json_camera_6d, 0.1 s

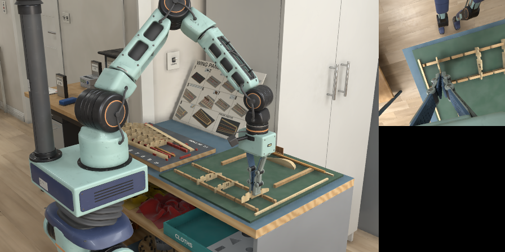R 196 186 1442, 1 94 33, -65 -24 72, 2. Base. Camera 701, -1 -95 -33
{"arm": {"position": [0.196, 0.186, 1.442], "rotation": [-0.758, 0.221, -0.614, -0.652, -0.243, 0.718], "gripper": 0.002}, "base": [0.000, 0.000, 0.000]}

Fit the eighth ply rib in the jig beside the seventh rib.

{"arm": {"position": [0.196, 0.157, 1.432], "rotation": [-0.758, 0.219, -0.614, -0.652, -0.245, 0.718], "gripper": 0.000}, "base": [0.000, 0.000, 0.000]}
